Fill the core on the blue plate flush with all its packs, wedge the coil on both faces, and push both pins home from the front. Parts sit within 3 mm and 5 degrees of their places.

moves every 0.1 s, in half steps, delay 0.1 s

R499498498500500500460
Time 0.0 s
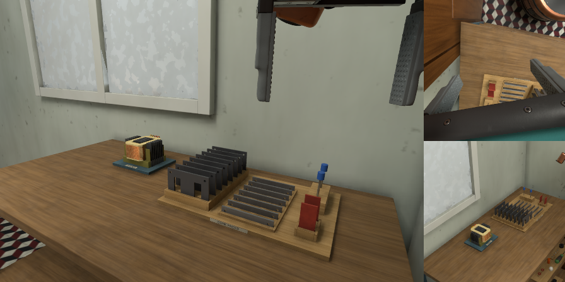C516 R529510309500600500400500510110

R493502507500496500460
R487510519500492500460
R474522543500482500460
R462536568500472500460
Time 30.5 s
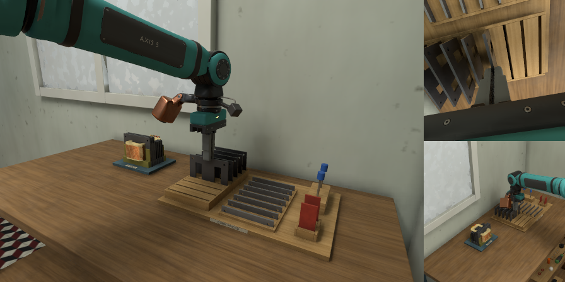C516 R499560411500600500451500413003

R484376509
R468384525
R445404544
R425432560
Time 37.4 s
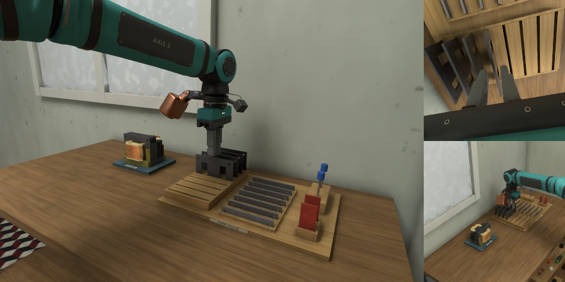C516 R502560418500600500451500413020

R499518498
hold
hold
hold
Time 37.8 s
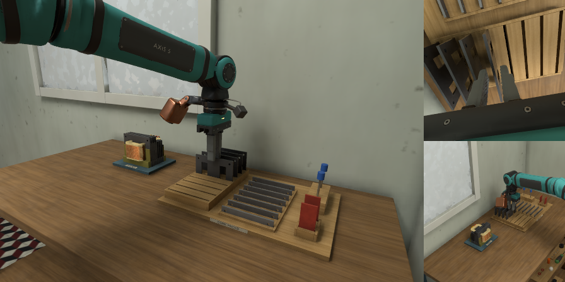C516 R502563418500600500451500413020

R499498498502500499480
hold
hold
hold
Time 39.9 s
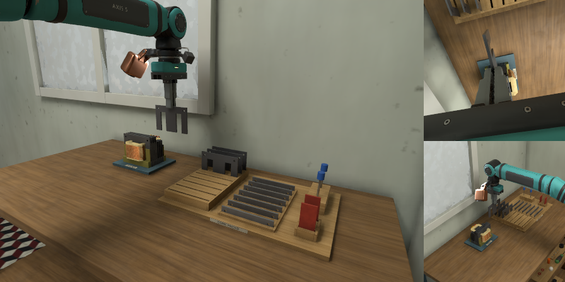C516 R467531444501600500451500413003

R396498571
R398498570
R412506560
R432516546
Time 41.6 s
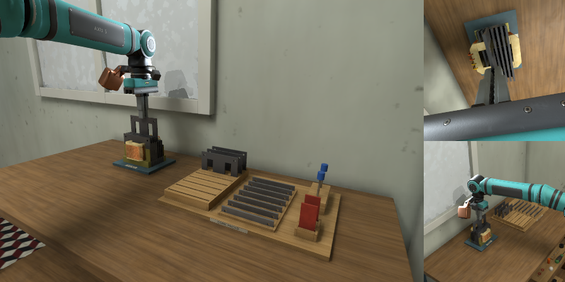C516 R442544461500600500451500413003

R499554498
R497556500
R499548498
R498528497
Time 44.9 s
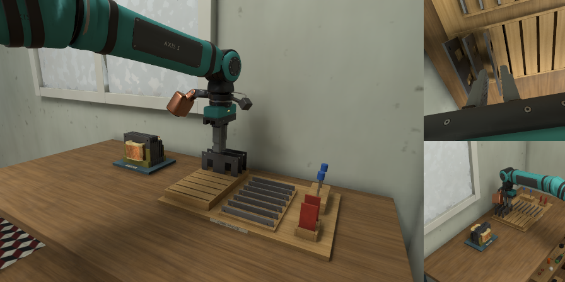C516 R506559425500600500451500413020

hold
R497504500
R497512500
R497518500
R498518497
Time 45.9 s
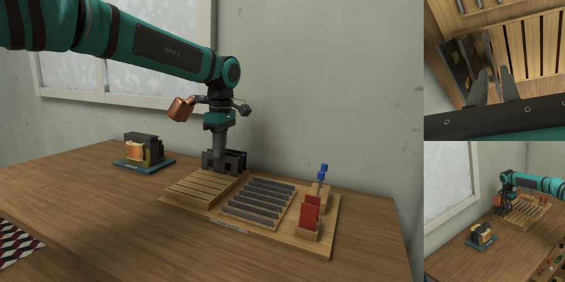C516 R506563425500600500451500413020

hold
R497496500
hold
hold
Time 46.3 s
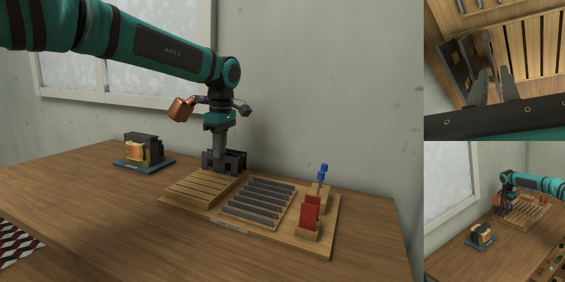C516 R506563425500600500451500413015

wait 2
R499494498
R499480498
R499462498
R498428497
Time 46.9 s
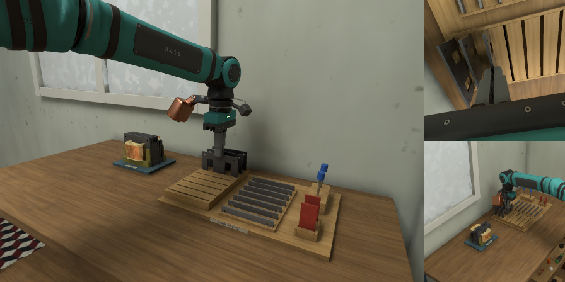C516 R506563425500600500451500413003

R496400498
R488380504
R476378512
R454394528
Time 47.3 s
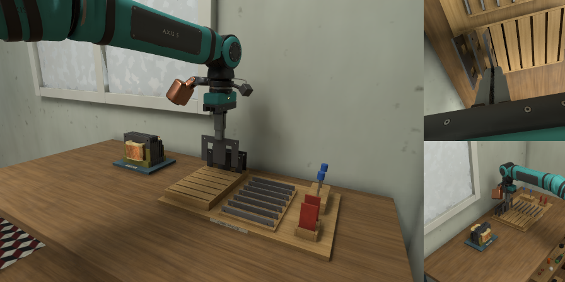C516 R506548425500600500451500413003

R430416540
R409448552
R397472558
R393488563
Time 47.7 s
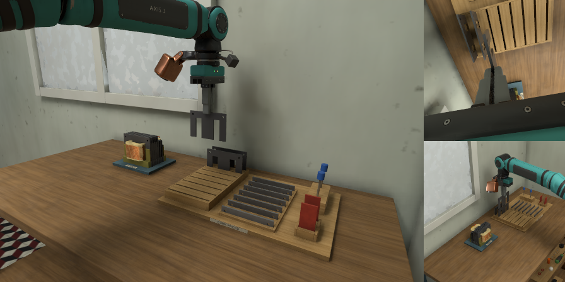C516 R495532432500600500451500413003

R393494563
R392494562
R390496563
R390496563
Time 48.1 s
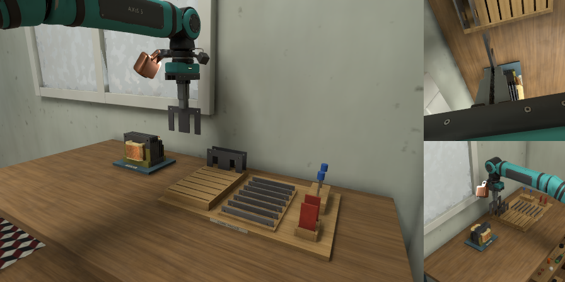C516 R476531443500600500451500413003

R391496565
R390496563
R393498561
R409508552
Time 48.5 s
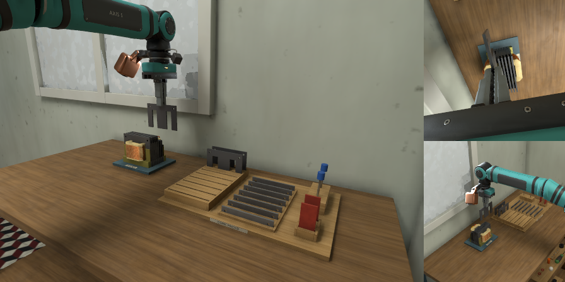C516 R457531455500600500451500413003

R430516540
R459520522
R481518508
hold
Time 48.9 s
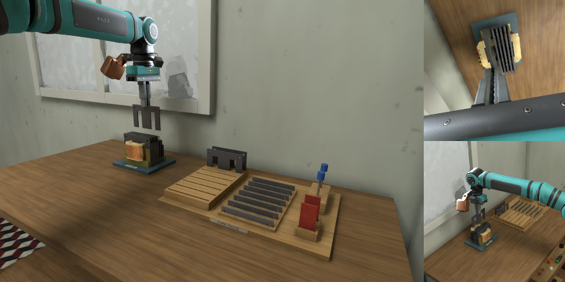C516 R443534463500600500451500413003

R499502498
hold
hold
R498512497
R498526497
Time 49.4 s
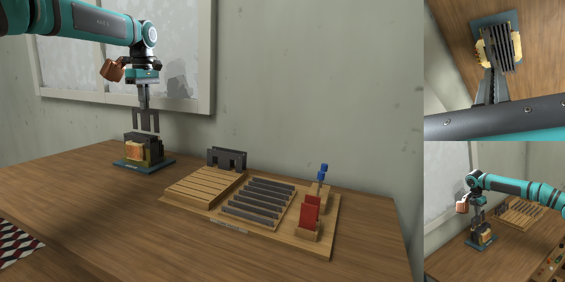C516 R443536463500600500451500413003

R498536497
R499534498
R499528498
R499528498
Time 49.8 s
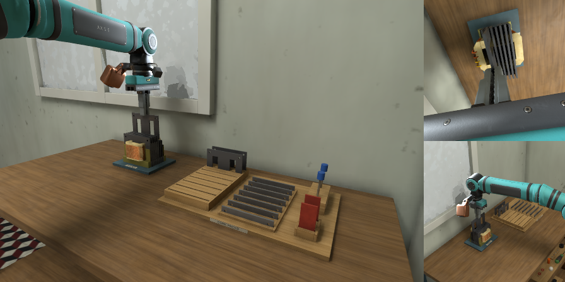C516 R443542463500600500451500413003

R498540497
R499554498
R499556498
R499548498
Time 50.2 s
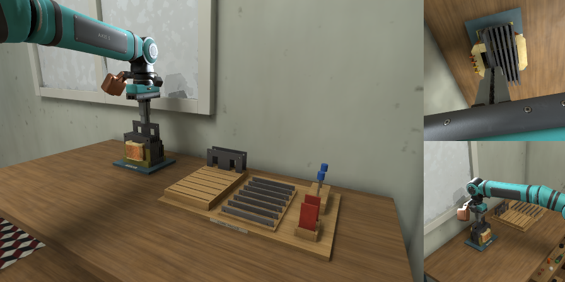C516 R443549463500600500451500413003

R498528497
hold
hold
hold
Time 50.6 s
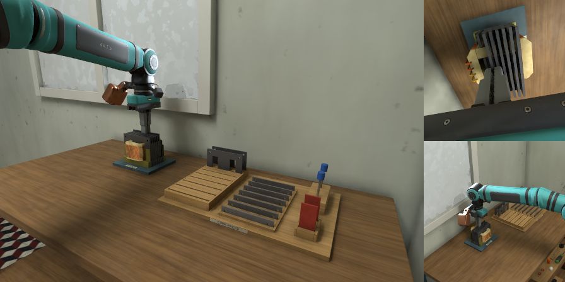C516 R443556463500600500451500413003

R499496498499500498517
hold
hold
hold
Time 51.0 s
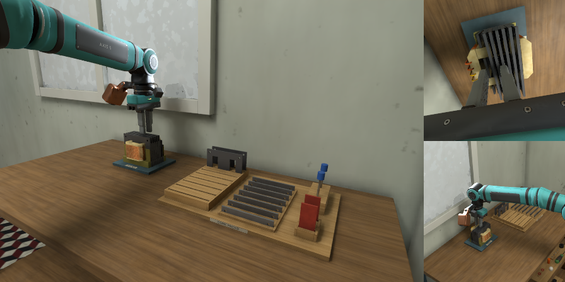C516 R443556463500600500451500413020

R499496498
R504484495
R513472491
R544472476
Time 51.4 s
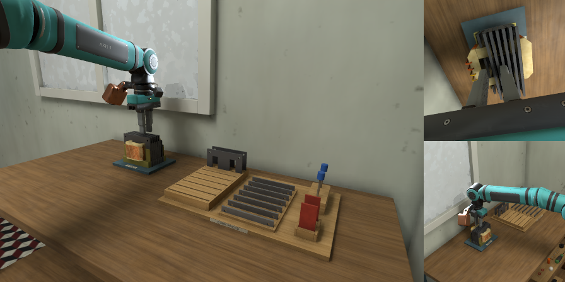C516 R443556463501600500451500413020

R577482463
R602492450
R610496447
R611500446500500500500
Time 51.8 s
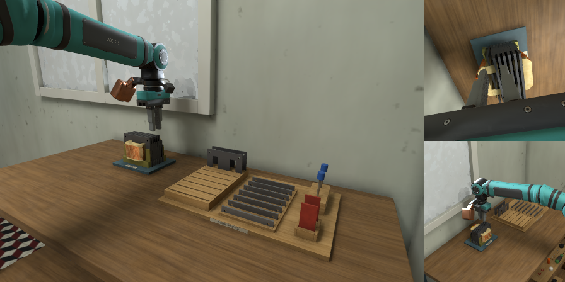C516 R455552458500600500451500413020

R611502446
R611502446
R610502444
R610502444
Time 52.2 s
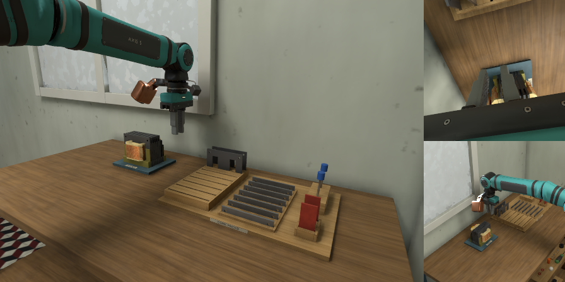C516 R475553448500600500451500413020

R610502444
R611502446
R610506447
R593514454
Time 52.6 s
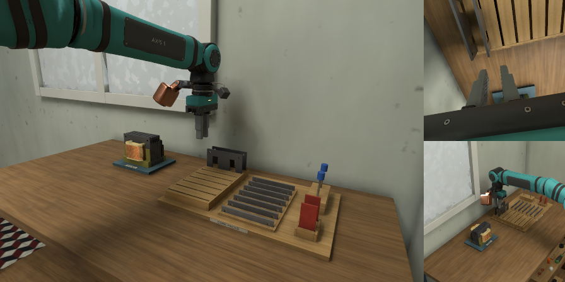C516 R495554439500600500451500413020

R569522463
R538522478
R515518490
hold
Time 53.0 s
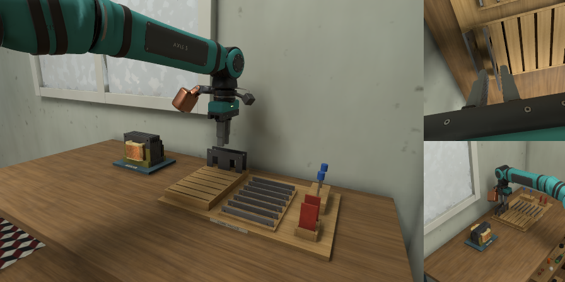C516 R510558432500600500451500413020

R497502500
hold
hold
R499506498
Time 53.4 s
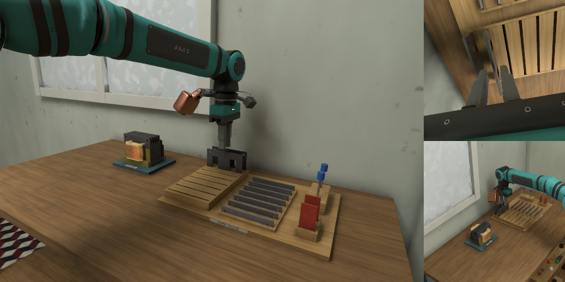C516 R510559432500600500451500413020

R499514498
R499520498
R499518498
R499510498
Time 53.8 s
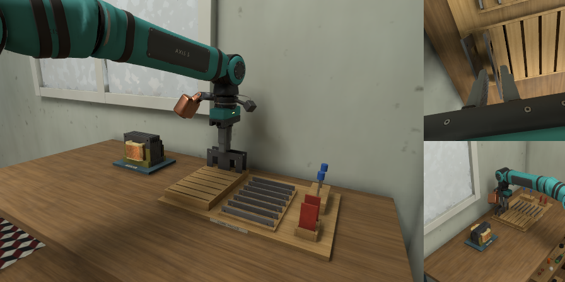C516 R510562432500600500451500413020

R499504498
hold
R496498498500500500480
hold
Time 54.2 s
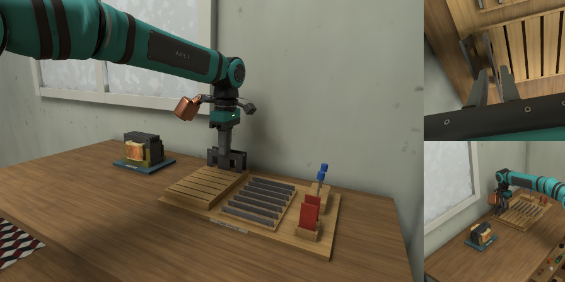C516 R510563432500600500451500413020

hold
R499496498
R499494498
R499480498
R499460498
R499426498
